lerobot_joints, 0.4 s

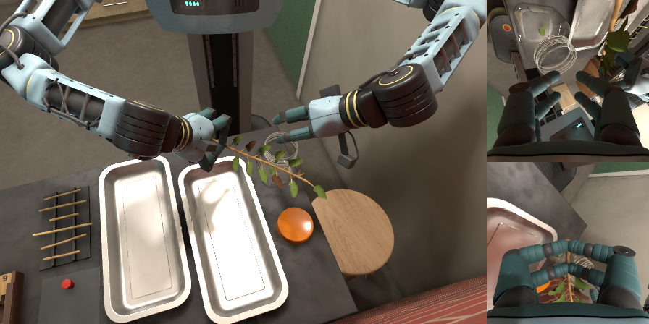R joints 76 29 -77 90 114 -85 -86, 405 -3 116, -43 44 -79, -67 43 60, 0, tips 19 -6 108, 19 6 108, -19 6 108, -19 -6 108. L joints 88 58 -88 101 -48 80 -32, 415 134 161, -32 -62 -72, 43 -77 48, 22, tips 19 19 131, 19 -19 131, -19 -19 131, -19 19 131. Torso joints 613. Base. Camera 771 31 635, -52 2 -86, 5 100 0
{"right_j1.pos": 76.1, "right_j2.pos": 29.4, "right_j3.pos": -77.4, "right_j4.pos": 90.2, "right_j5.pos": 114.4, "right_j6.pos": -85.3, "right_j7.pos": -85.5, "right_grip.pos": 0, "right_thumb_x.pos": 18.6, "right_thumb_y.pos": -5.7, "right_thumb_z.pos": 108.2, "right_index_x.pos": 18.6, "right_index_y.pos": 5.6, "right_index_z.pos": 108.2, "right_middle_x.pos": -18.6, "right_middle_y.pos": 5.7, "right_middle_z.pos": 108.0, "right_ring_x.pos": -18.6, "right_ring_y.pos": -5.6, "right_ring_z.pos": 108.0, "left_j1.pos": 88.4, "left_j2.pos": 58.2, "left_j3.pos": -88.0, "left_j4.pos": 100.5, "left_j5.pos": -47.8, "left_j6.pos": 80.0, "left_j7.pos": -31.6, "left_grip.pos": 19, "left_thumb_x.pos": 18.6, "left_thumb_y.pos": 18.9, "left_thumb_z.pos": 130.6, "left_index_x.pos": 18.6, "left_index_y.pos": -18.8, "left_index_z.pos": 130.9, "left_middle_x.pos": -18.6, "left_middle_y.pos": -18.9, "left_middle_z.pos": 130.7, "left_ring_x.pos": -18.6, "left_ring_y.pos": 18.8, "left_ring_z.pos": 130.7, "t1.pos": 612.8, "forward.pos": 0.0, "left.pos": 0.0, "turn_left.pos": 0.0}

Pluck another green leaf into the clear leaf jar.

{"right_j1.pos": 76.1, "right_j2.pos": 29.4, "right_j3.pos": -77.3, "right_j4.pos": 90.3, "right_j5.pos": 114.4, "right_j6.pos": -85.3, "right_j7.pos": -85.5, "right_grip.pos": 0, "right_thumb_x.pos": 18.6, "right_thumb_y.pos": 7.4, "right_thumb_z.pos": 96.0, "right_index_x.pos": 18.6, "right_index_y.pos": -13.2, "right_index_z.pos": 88.0, "right_middle_x.pos": -18.6, "right_middle_y.pos": -13.3, "right_middle_z.pos": 88.0, "right_ring_x.pos": -18.6, "right_ring_y.pos": 13.3, "right_ring_z.pos": 87.9, "left_j1.pos": 89.2, "left_j2.pos": 49.7, "left_j3.pos": -84.3, "left_j4.pos": 77.4, "left_j5.pos": -42.1, "left_j6.pos": 91.7, "left_j7.pos": -40.8, "left_grip.pos": 19, "left_thumb_x.pos": 18.6, "left_thumb_y.pos": 19.0, "left_thumb_z.pos": 130.6, "left_index_x.pos": 18.6, "left_index_y.pos": -18.7, "left_index_z.pos": 130.8, "left_middle_x.pos": -18.6, "left_middle_y.pos": -19.0, "left_middle_z.pos": 130.6, "left_ring_x.pos": -18.6, "left_ring_y.pos": 19.0, "left_ring_z.pos": 130.6, "t1.pos": 612.8, "forward.pos": 0.0, "left.pos": 0.0, "turn_left.pos": 0.0}
